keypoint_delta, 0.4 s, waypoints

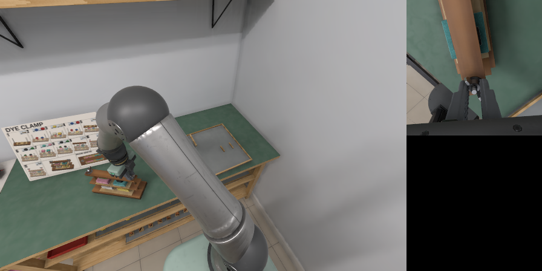R -330 639 371, 0 100 -1, 25 1 97, 14. Base. Camera 1550, 0 72 70, 100 0 0

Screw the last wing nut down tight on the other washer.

R500500501497500506503500493 B500500500
